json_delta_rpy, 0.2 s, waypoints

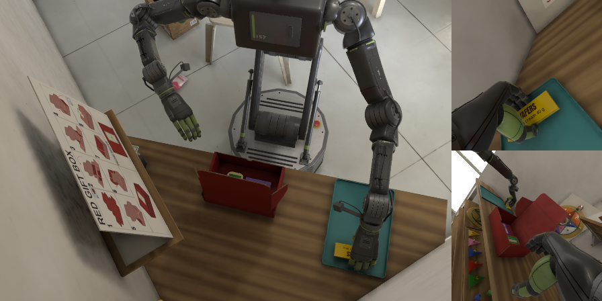R 408 -228 977, 33 24 -91, 56 73 39, 79, tips 15 0 125, 21 94 125, 4 94 126, -12 95 121, -28 95 107. L 676 382 870, 0 1 -100, -100 0 0, 41, tips 16 -17 124, 21 -73 125, 4 -73 125, -13 -72 121, -27 -70 109. Base. Camera 1005 185 2315, -37 -19 -91, -25 96 -9

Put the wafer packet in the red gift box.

{"right": {"position": {"x": -0.1, "y": -0.1, "z": 0.1}, "thumb": {"thumb_x": 0.1, "thumb_y": -0.3, "thumb_z": 0.0}, "index": {"index_x": 0.0, "index_y": 0.2, "index_z": 0.0}, "middle": {"middle_x": 0.0, "middle_y": -0.7, "middle_z": 0.0}, "ring": {"ring_x": 0.0, "ring_y": -0.2, "ring_z": 0.0}, "little": {"little_x": 0.0, "little_y": -0.1, "little_z": 0.1}}, "left": {"position": {"x": -0.9, "y": -0.6, "z": 27.6}, "rotation": {"roll": -0.1, "pitch": 0.0, "yaw": 0.0}, "grip": 0.27, "thumb": {"thumb_x": -0.4, "thumb_y": -7.7, "thumb_z": -0.9}, "index": {"index_x": 0.0, "index_y": 3.9, "index_z": -0.6}, "middle": {"middle_x": 0.0, "middle_y": 1.4, "middle_z": -0.4}, "ring": {"ring_x": 0.3, "ring_y": 1.3, "ring_z": 0.3}, "little": {"little_x": 0.0, "little_y": 0.2, "little_z": 0.0}}, "base": {"forward": 0.1, "left": 0.1, "turn_left": 0.0}}
